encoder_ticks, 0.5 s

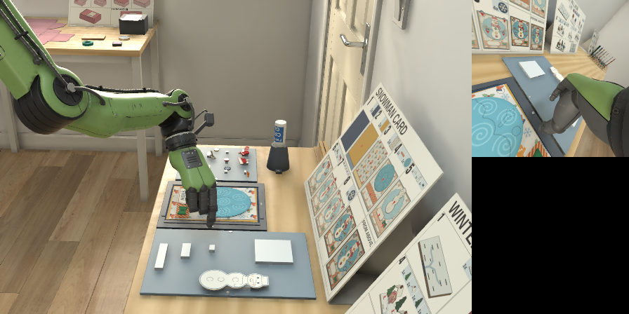R joints 1 33 72 -95 121, 311 -516 42, -1 -4 -100, -62 -79 3, 35, tips 15 12 125, 15 81 126, 6 44 74, -10 40 66. Torso joints 854. Base. Camera -517 -969 645, 81 37 -45, 43 -90 2
2055,2424,2868,971,3429,35,15,12,125,15,81,126,6,44,74,-10,40,66,854,0,0,2048

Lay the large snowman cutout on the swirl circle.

2054,2425,2870,972,3430,36,15,12,125,15,81,126,7,44,75,-10,40,66,854,98,-14,1855
